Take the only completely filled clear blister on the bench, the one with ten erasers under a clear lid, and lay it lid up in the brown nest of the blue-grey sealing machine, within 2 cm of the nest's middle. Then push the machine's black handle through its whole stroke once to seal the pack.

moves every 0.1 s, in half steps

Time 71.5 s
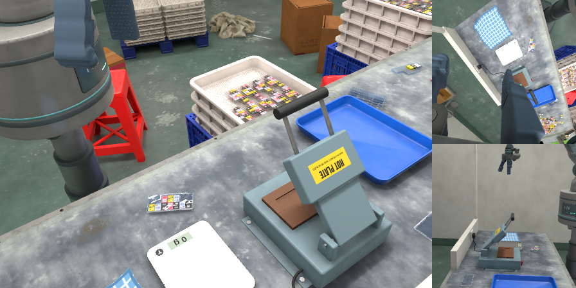C540 R470545350499600500520500598090e418447422

R498498504
R496506508502502499500
R493522515506506498500
R490544524511512495500
R489562533513520491500
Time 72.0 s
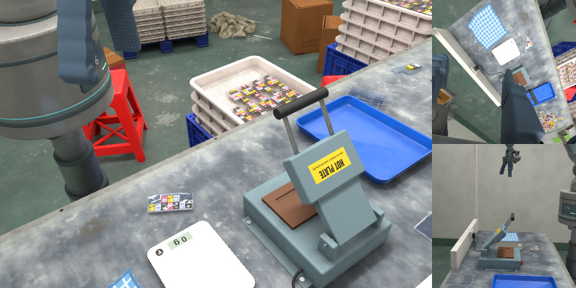C540 R470550352501600504524496597090e418447420

R488568538515528487500
R488568538517534486500
R489564535515536487500
R489560533515536487500
R490556534513536488500
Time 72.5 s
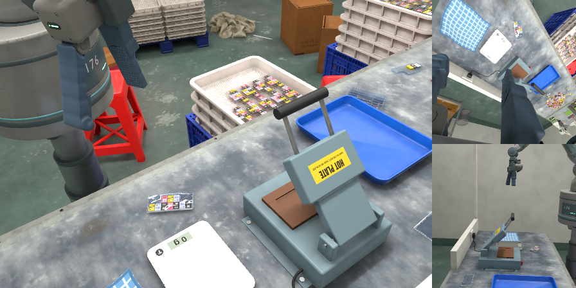C540 R467568361516597516550478583090e416449417

R491554531512538489500
R489552530510538490500
R491550529509538491500
R488550528510540493500
R488550528509540496500
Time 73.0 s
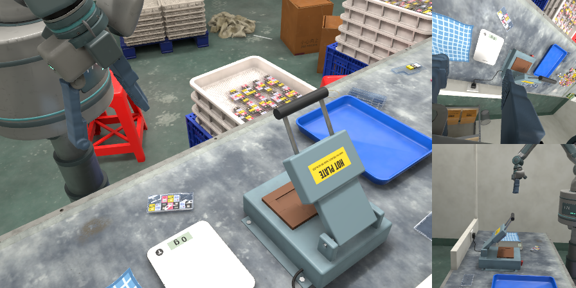C540 R465582368529594517573467560090e415450413

R490550527509540499500
R491548529509540499500
R491548529507540500500
R488550528507540503500
R487550527505540504500
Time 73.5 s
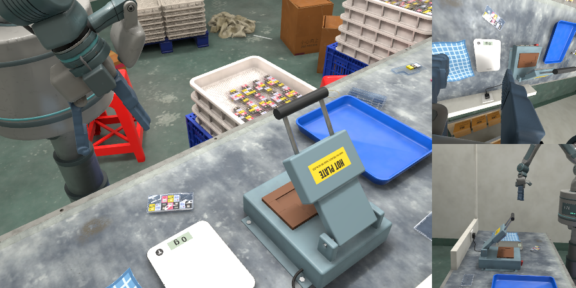C540 R463595374533593513589464528090e416453410

R487550527505540506500
R488550528503540508500
R488550528503538510500
R488550528501538512500
R488550528499536513500
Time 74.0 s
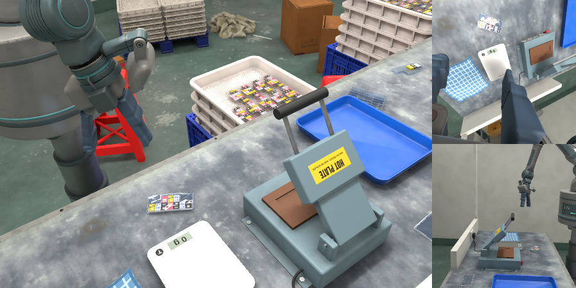C540 R461607380529595505596471499090e422458408

R489544525499532513500
R488536521499524513500
R492520513499516508500
R496508508
hold
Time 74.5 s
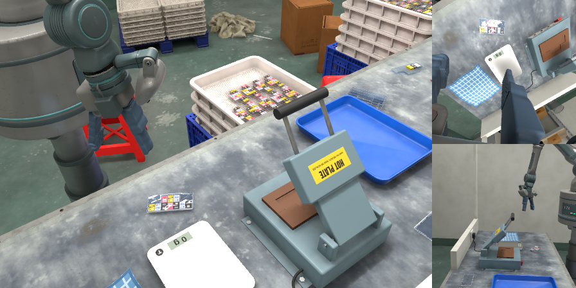C540 R459615384522598500596479481090e428461408

hold
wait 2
R498498504
R497496507
hold
hold
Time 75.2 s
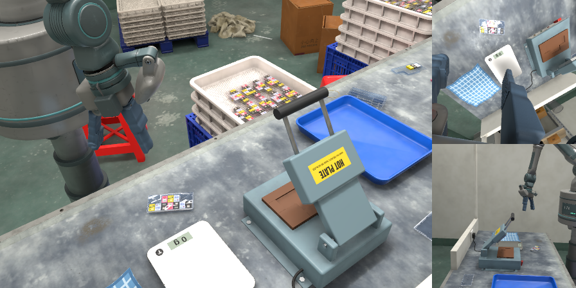C540 R459615384522598500596479481090e428461408

hold
R496510508500506503500
R492522513499514508500
R491538521498522514500
R489544525496528518500
R487552529492532520500
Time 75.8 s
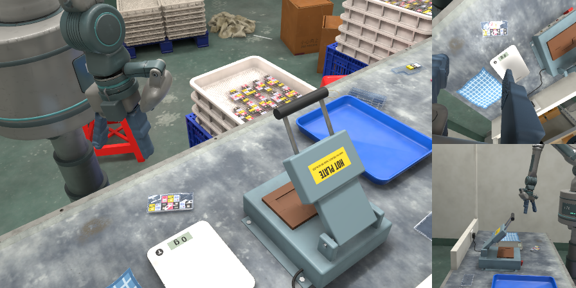C540 R458622387513599496594486468090e434465408

R487552529489532523500
R487554529488530524500
R487554529489530525500
R488552528489530525500
R490550527486530525500
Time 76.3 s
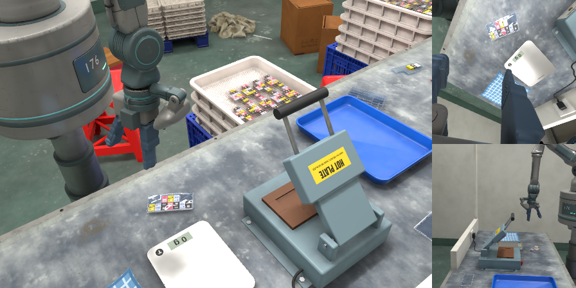C540 R455636394490599486583501445090e451478412

R490550524485528523500
R490550524484528522500
R492548523484528522500
R496546522482530520482
R498546521481532518500
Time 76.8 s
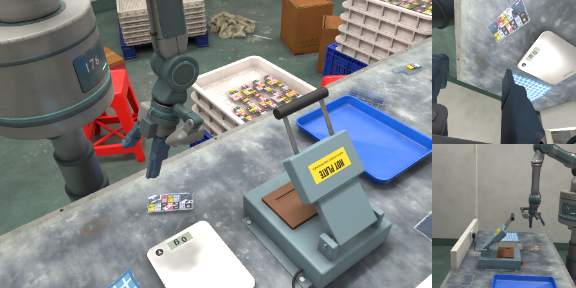C540 R454648399466592479566507425090e466495419

R500546520483532517500
R500544517483532514500
R502542516485534513500
R503542515484534512500
R505540514485536511500
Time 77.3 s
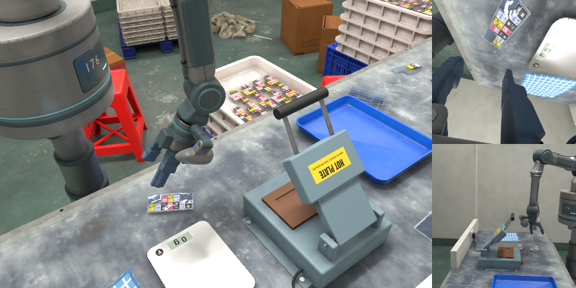C540 R454659402449583479543503410072e474513423

R508540511487536509500
R509536509490536507500
R509532509492532506500
R507526507492528503500
R505520506494524502500
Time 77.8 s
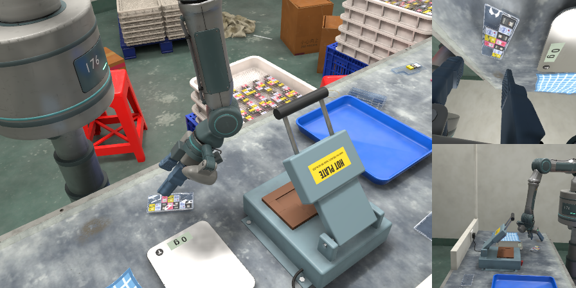C540 R457669405437577489512495401072e475527423

R504514505497518502500
R504506502498510501500
hold
hold
hold
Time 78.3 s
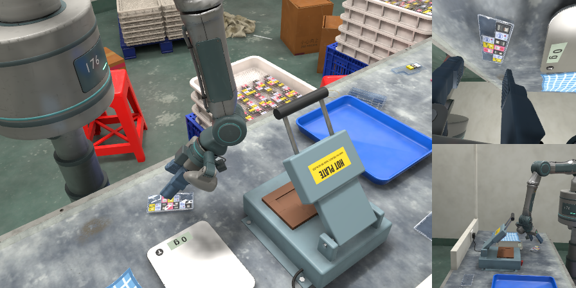C540 R458671405436576493504494400072e475531422

hold
hold
R497498500
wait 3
R504504502498500504500
R508514504500500510500
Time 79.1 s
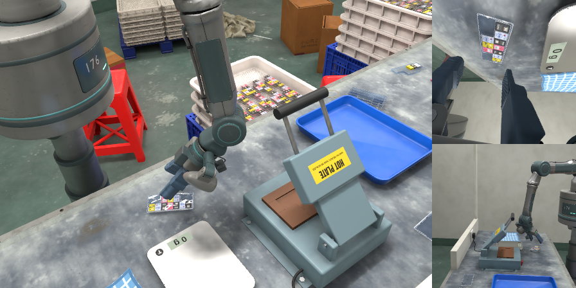C540 R457671405436576493504494400072e475531422

R511524505498500518500
R511528505499500523500
R510534503496498525500
R505536504498498524500
R502538506498498518500
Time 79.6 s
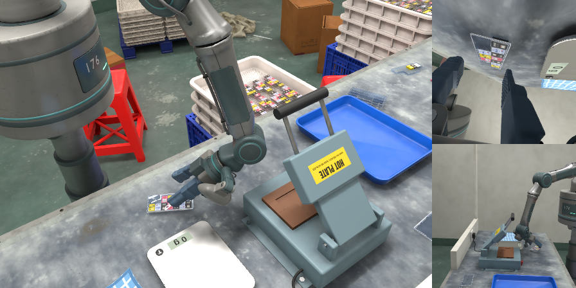C540 R461680405422562491506493400072e475553427

R502536503
R501530502500500503500
R498522501
R497512502
hold
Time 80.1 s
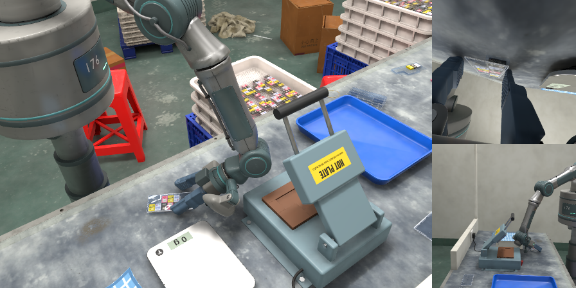C540 R461687406419558491506493400072e472565429

hold
R500496500499500498484
hold
hold
hold
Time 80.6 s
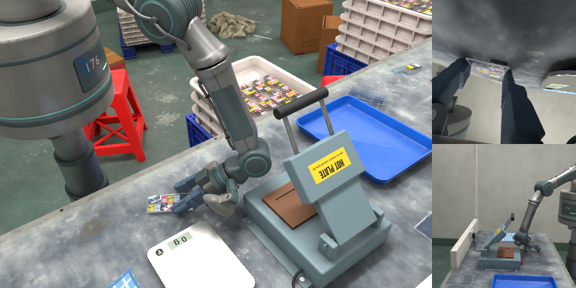C540 R461687405420559491506493400061e472565429

R497496502500500500492
R497482502
R498466501
R500458500
R498462501
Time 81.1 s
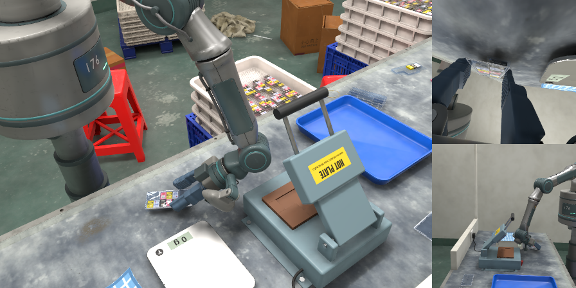C540 R461682405420559491506493400060e474559428

R498476501
hold
hold
hold
R498496501500498500500
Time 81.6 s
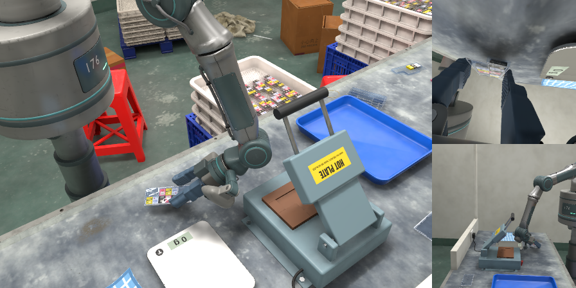C540 R461679405420559491506493400060e475556428

R498492501500494500500
R503486500500486500500
R506480498500478500500
R510476497500470500500
R510474497500464500500
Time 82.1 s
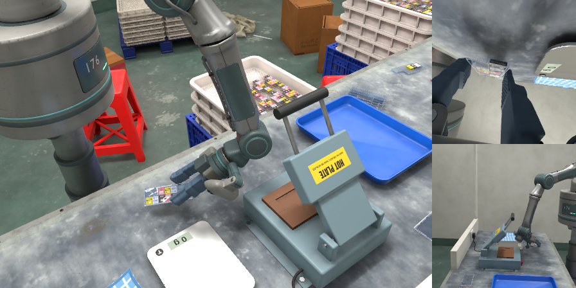C540 R462677405421559482517493402060e477551432

R512474496498462501500
R515476497498460501500
R515478497500460500500
R515478497500460500500
R516478496500460500500
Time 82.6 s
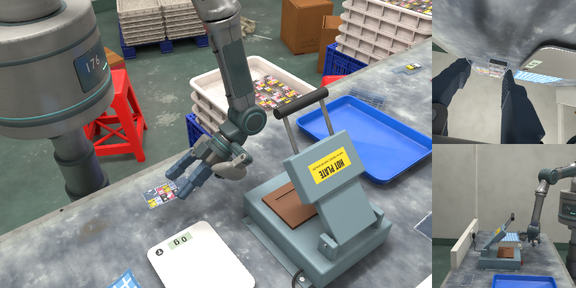C540 R466671403433559455552493415060e482542441

R518480497500460500500
R518482497499460498500
R518484497499462498500
R518484497500462500500
R519484496498460501500
